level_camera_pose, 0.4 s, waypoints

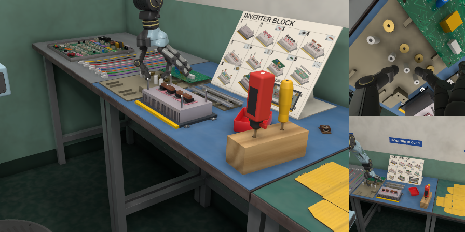R -72 420 1378, 7 100 -1, 98 -7 -21, 40, tips 0 -33 176, 30 124 157, 0 30 178, -30 124 157. Base. Camera 457, 0 40 92, 100 0 0
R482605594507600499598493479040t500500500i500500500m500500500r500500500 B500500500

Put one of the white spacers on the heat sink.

R482608595507600500598493479029t500506501i500501500m500494501r500501500
